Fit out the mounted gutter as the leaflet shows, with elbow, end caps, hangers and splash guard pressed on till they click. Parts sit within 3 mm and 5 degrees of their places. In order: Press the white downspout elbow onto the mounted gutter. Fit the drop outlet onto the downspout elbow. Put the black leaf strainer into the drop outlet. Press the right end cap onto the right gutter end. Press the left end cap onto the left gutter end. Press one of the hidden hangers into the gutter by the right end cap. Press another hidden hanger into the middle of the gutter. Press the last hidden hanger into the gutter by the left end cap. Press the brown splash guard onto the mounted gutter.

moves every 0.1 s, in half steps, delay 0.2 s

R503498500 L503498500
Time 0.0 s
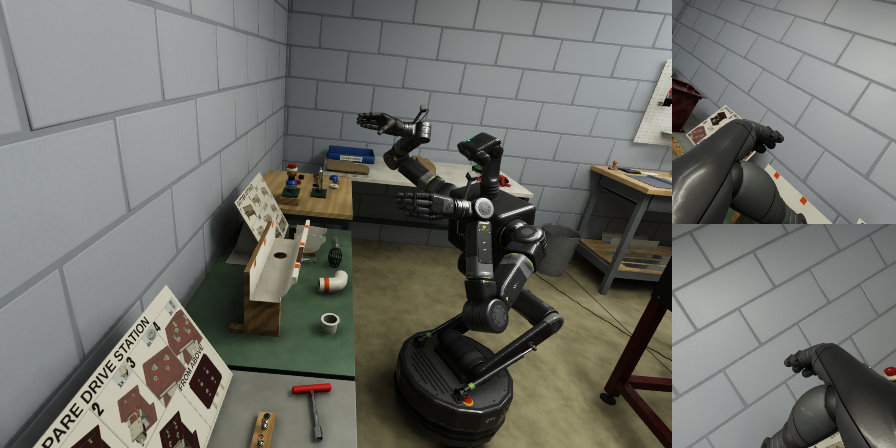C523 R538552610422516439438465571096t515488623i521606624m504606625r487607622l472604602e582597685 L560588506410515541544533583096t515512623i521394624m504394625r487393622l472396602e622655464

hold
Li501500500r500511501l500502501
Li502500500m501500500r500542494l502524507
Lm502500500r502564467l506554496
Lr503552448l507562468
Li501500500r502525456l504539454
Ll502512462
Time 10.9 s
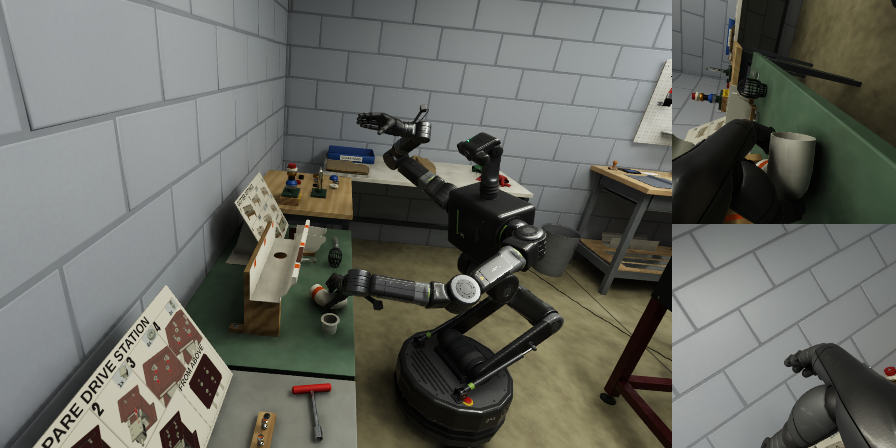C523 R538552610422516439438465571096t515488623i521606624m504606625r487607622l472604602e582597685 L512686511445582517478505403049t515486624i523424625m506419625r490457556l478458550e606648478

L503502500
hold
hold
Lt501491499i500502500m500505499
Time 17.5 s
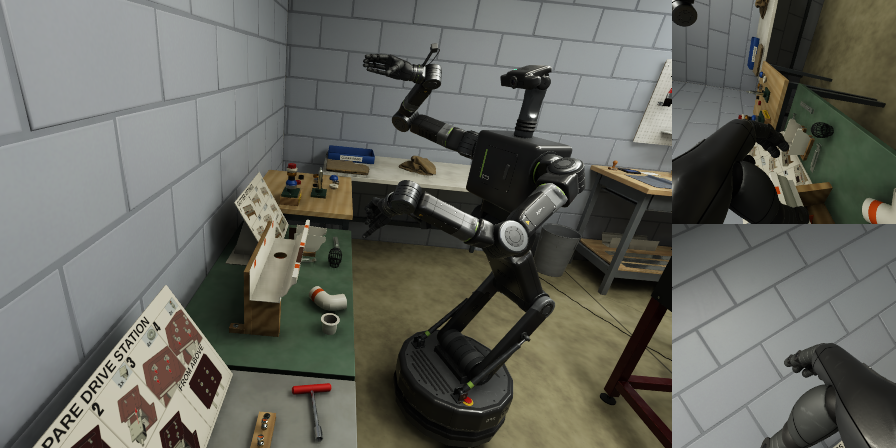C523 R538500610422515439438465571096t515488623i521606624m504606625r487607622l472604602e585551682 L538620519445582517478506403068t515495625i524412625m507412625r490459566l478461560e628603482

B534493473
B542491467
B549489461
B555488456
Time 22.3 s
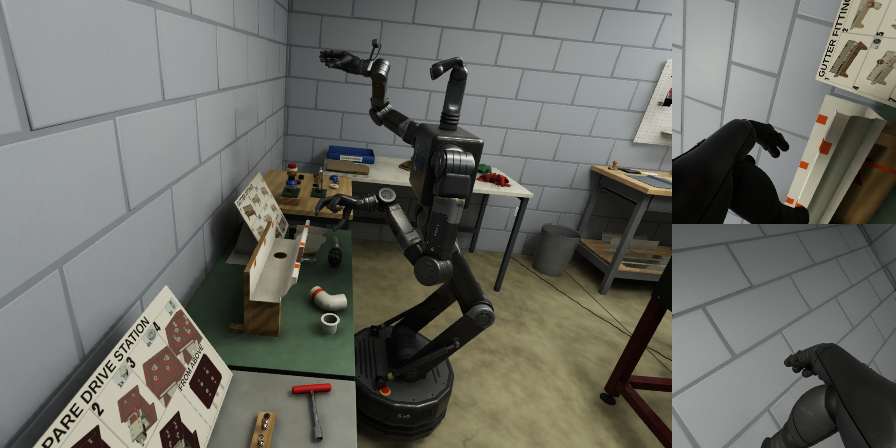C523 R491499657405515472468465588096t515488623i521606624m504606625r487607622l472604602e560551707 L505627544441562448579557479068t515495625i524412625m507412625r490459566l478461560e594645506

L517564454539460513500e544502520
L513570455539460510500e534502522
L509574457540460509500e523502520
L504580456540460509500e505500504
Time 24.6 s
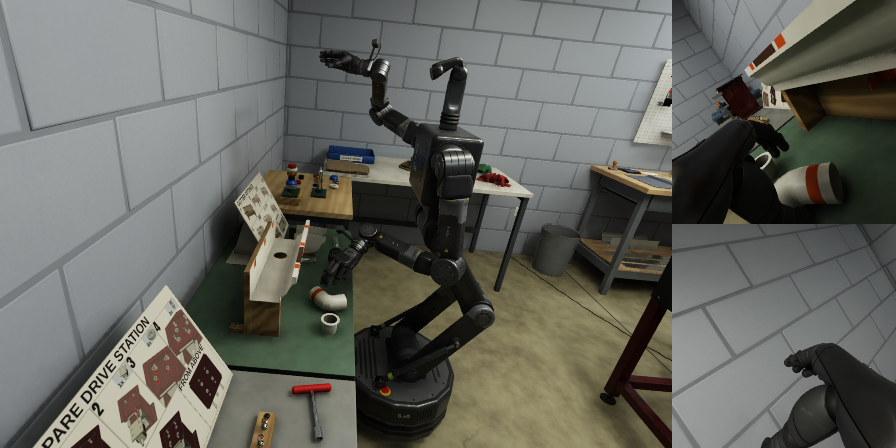C523 R491499657405515472468465588096t515488623i521606624m504606625r487607622l472604602e560551707 L512673520464588470542544580068t515495625i524412625m507412625r490459566l478461560e606646511

L482546478500504500500
L482544481
L485534487
L490522494
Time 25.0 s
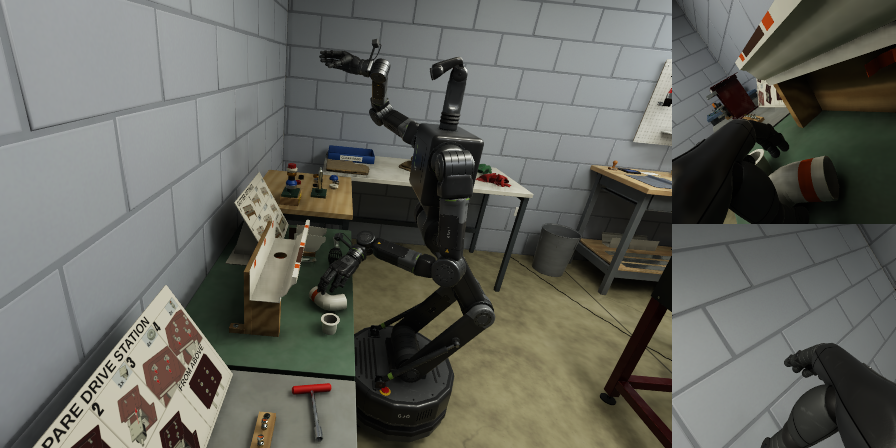C523 R491499657405515472468465588096t515488623i521606624m504606625r487607622l472604602e560551707 L510679517464588470543544578068t515495625i524412625m507412625r490459566l478461560e605645509

L494512495
L497506497
hold
hold
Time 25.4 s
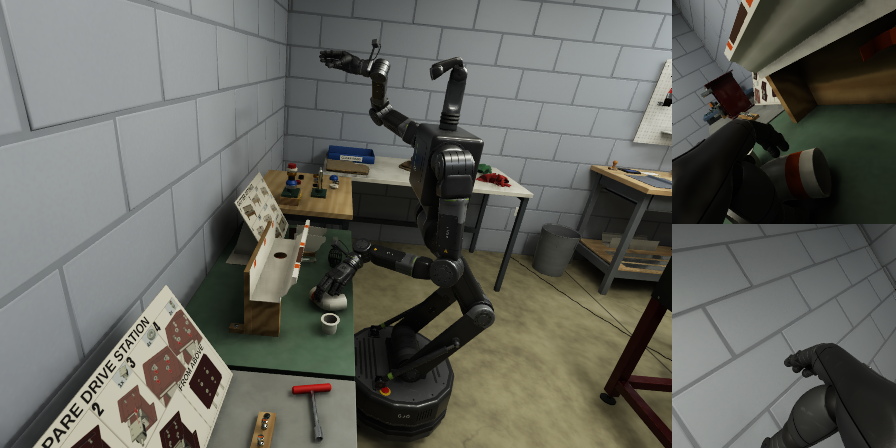C523 R491499657405515472468465588096t515488623i521606624m504606625r487607622l472604602e560551707 L507685515463588470544544578068t515495625i524412625m507412625r490459566l478461560e604645508

Lt500498500i500504500m500503500
Lt500496500i500506500m500505500
L498502496500500500500i500506500
Lt500496500i500506500m500505500
Lt500496500i500505500m500505500
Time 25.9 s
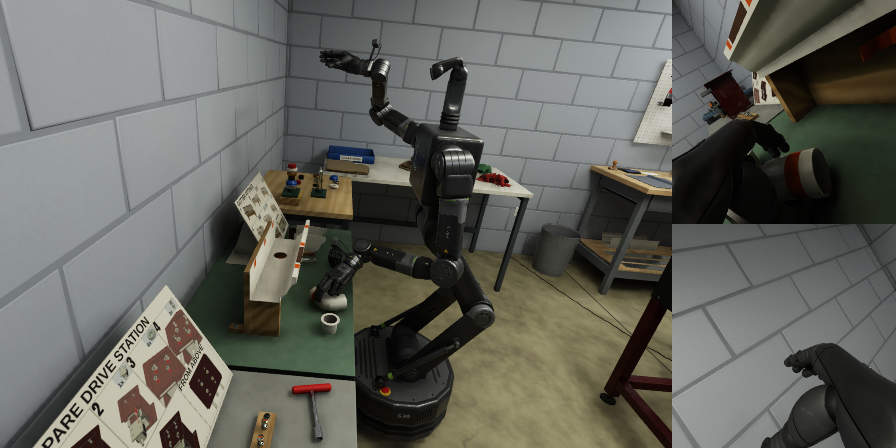C523 R491499657405515472468465588096t515488623i521606624m504606625r487607622l472604602e560551707 L507685515463588471544544578064t515493624i524415625m507414625r490459566l478461560e604645508

Lt500496500i500505500m500505500
Lt500496500i500505500m500499500
Lt500501500i500505500
Lt500499500i499500500m500501500
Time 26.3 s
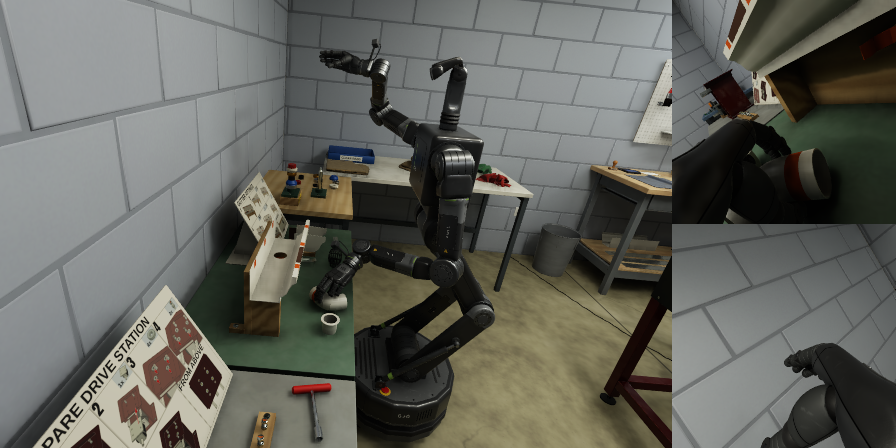C523 R491499657405515472468465588096t515488623i521606624m504606625r487607622l472604602e560551707 L507686514463588471544544578054t515489625i524421625m507419625r490459566l478461560e604645508

Lt501491499i499503499m500506499r500500498l501500499
Lt501481498i499507499m499510498r500500497l501500497
Lt501477497i499510499m499511498
L500498500r500500497l501500497
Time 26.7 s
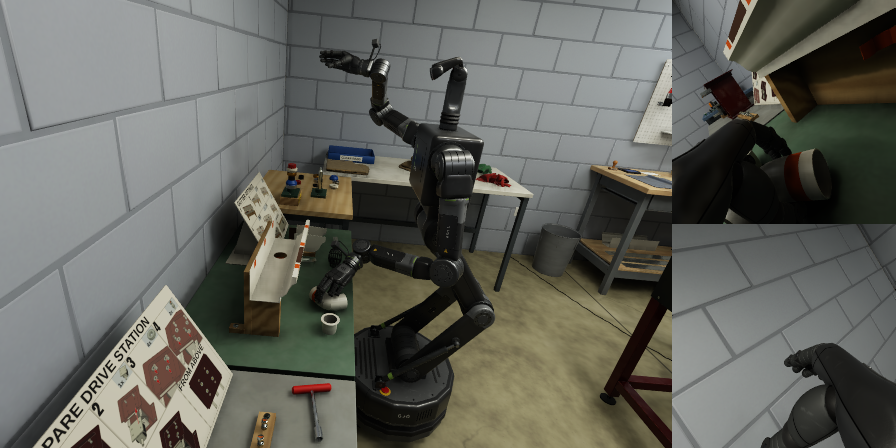C523 R491499657405515472468465588096t515488623i521606624m504606625r487607622l472604602e560551707 L507686514463588471544544578053t515489624i523423625m507419625r490459566l479461560e604645508

L500494500t501478496i499512498m500512498r500500497l501500497
L500486500
L498472499r500500497l500500498
L498460499t500477496l500500498e498498490
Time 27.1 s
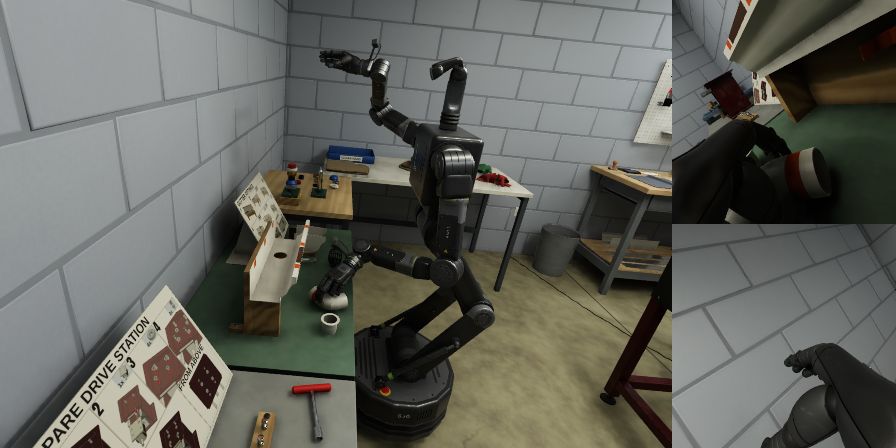C523 R491499657405515472468465588096t515488623i521606624m504606625r487607622l472604602e560551707 L507685514463588471544544578049t515486625i523424625m506421625r490460562l479461556e604645508

L500460497
L500470497r500499497l500499498
hold
L498494499
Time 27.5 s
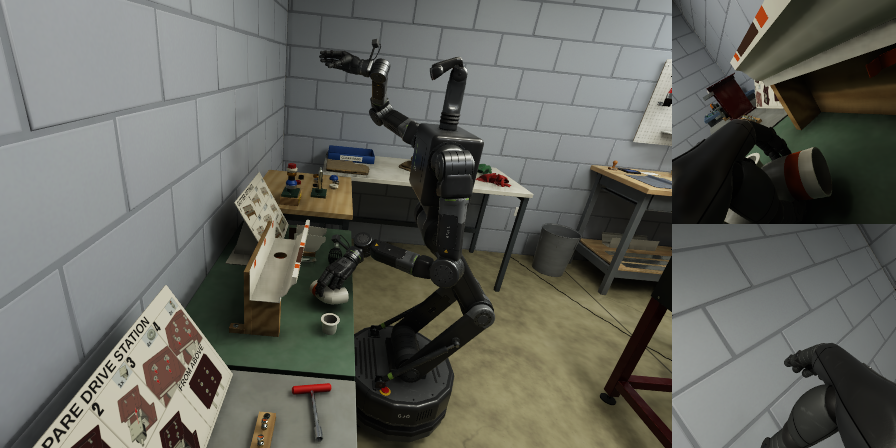C523 R491499657405515472468465588096t515488623i521606624m504606625r487607622l472604602e560551707 L507678514463588471544544578049t515487624i523424625m506422625r490460559l479461553e604645507

hold
Li500511498r500499499l500499499
hold
L499496504506504500500
L495492514517508499500r499499499l500499500
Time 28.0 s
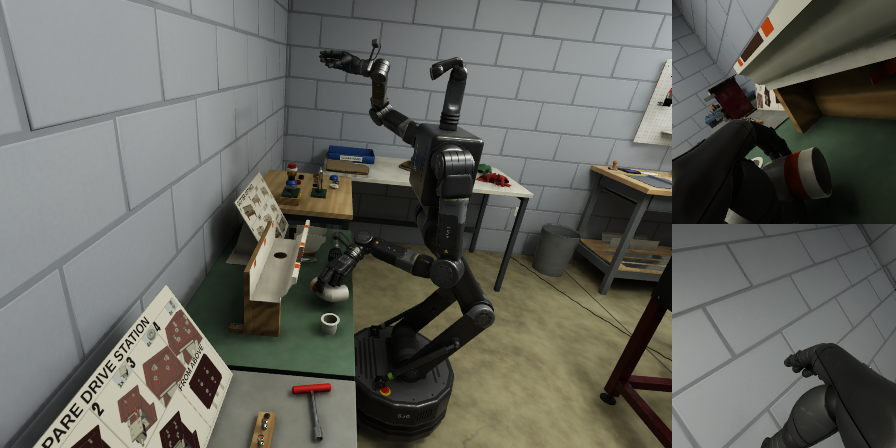C523 R491500657405515472468465588096t515488623i521606624m504606625r487607622l472604602e560551707 L507677514463588471544544578049t515487624i524424625m506422625r490459557l478459551e604645507

L497488521528514498500
L500482524538518502500
L506480521546520503500
L508482515549520505500e532480451
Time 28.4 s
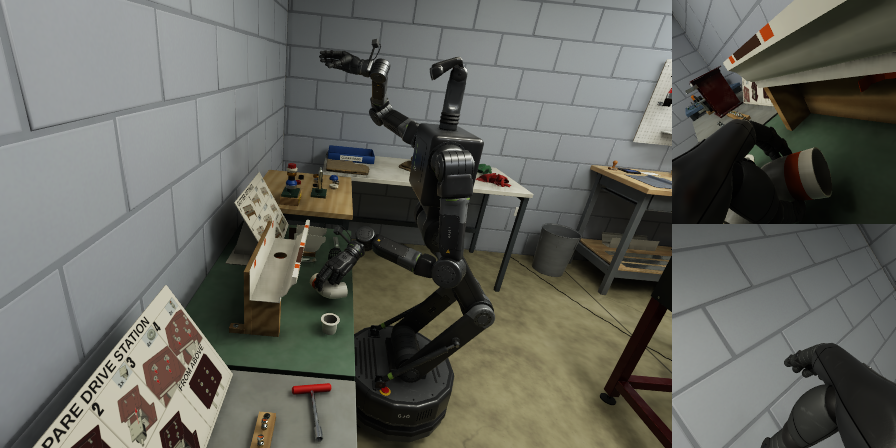C523 R491500657405515472468465588096t515488623i521606624m504606625r487607622l472604602e560551707 L506675519462592486550533580049t515487624i524425625m506422625r489458556l478458551e605645506

L509486511549518508500e535474443
L509488505550516510500e536470441
L503490503550514512500e535466443
L497492500550514512500
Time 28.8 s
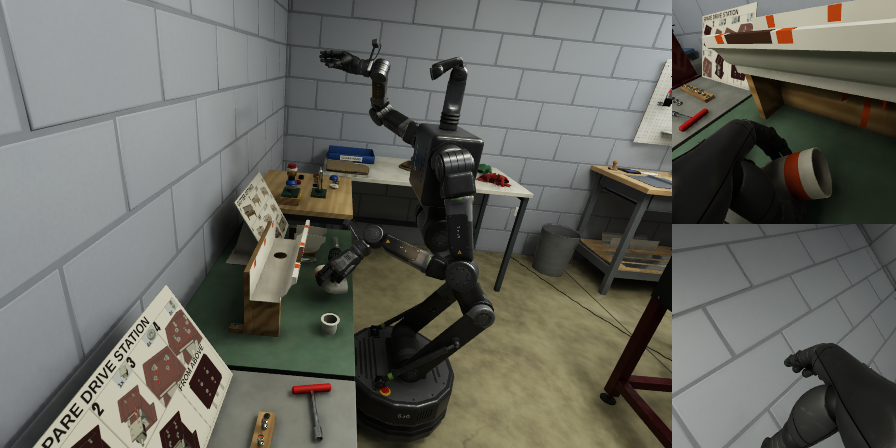C523 R491499657405515472468465588096t515488623i521606624m504606625r487607622l472604602e560551707 L508672523458588523560508580049t515487624i524425625m506422625r489458556l478458551e612641497

L493496502549514514500
L489500501549514514500
L482502503549514517500
L473504503549512517500
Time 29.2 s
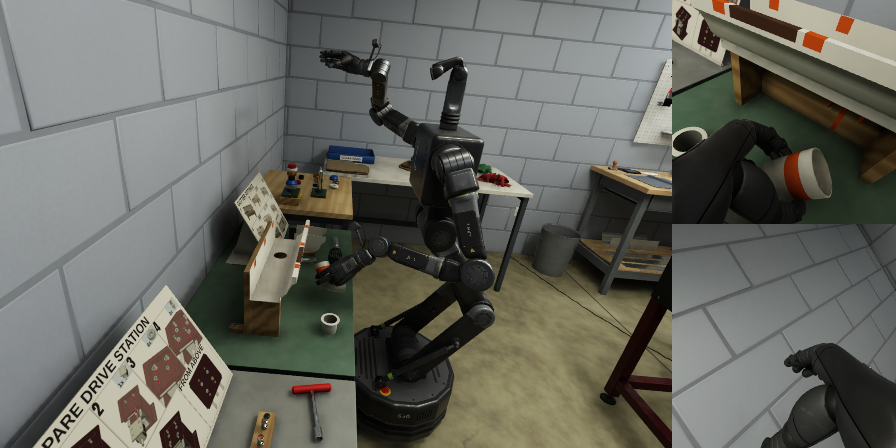C523 R491499657405515472468465588096t515488623i521606624m504606625r487607622l472604602e560551707 L507670525455569556568486572049t515487624i524425625m506421625r489458556l478458551e618634485

L459506507548512518500
L445510511548512521500
L431514511548512521500
L419518514545512521500
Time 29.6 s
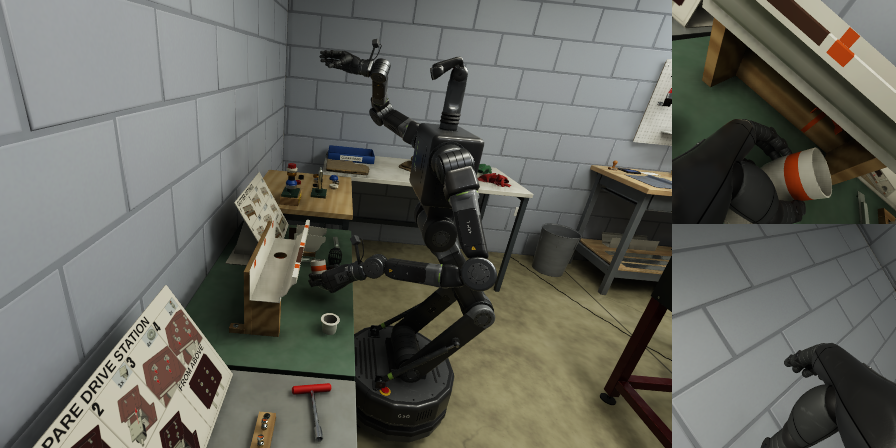C523 R491499657405515472468465588096t515488623i521606624m504606625r487607622l472604602e560551707 L501670527454539580577473558049t515487624i524425625m506421625r489458556l478458551e615629477

L423516512537510519500
L441512509528508514500
L466506508516504509500
L485500505
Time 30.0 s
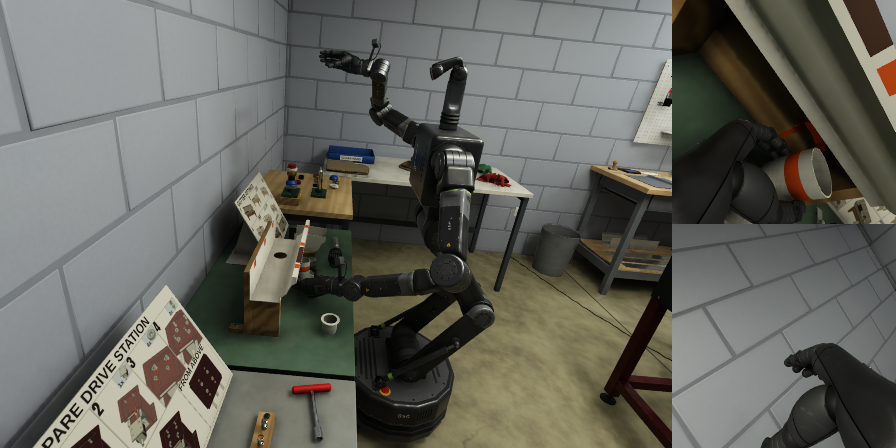C523 R491499657405516472468465588096t515488623i521606624m504606625r487607622l472604602e560551707 L486672530457507590585469543049t514487624i524425625m506421625r489458556l478458551e593627471

hold
hold
hold
hold
